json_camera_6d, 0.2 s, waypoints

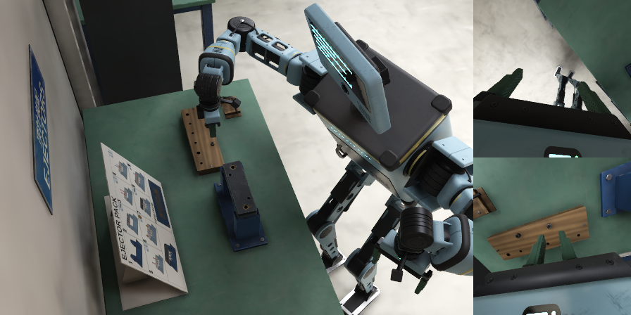R -83 -93 1885, 2 63 77, 17 76 -63, 27. L 392 284 1355, 2 63 77, -74 -51 44, 110. Base. Camera 1510, -1 -64 -77
{"right": {"position": [-0.083, -0.093, 1.885], "rotation": [0.986, -0.141, 0.090, 0.166, 0.761, -0.627], "gripper": 0.027}, "left": {"position": [0.392, 0.284, 1.355], "rotation": [-0.671, 0.584, -0.457, -0.741, -0.508, 0.438], "gripper": 0.110}, "base": [0.000, 0.000, 0.000]}

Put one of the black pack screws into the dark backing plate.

{"right": {"position": [-0.084, -0.077, 1.916], "rotation": [0.968, -0.204, 0.145, 0.249, 0.747, -0.617], "gripper": 0.027}, "left": {"position": [0.392, 0.284, 1.355], "rotation": [-0.671, 0.585, -0.457, -0.741, -0.508, 0.438], "gripper": 0.110}, "base": [0.000, 0.000, 0.000]}
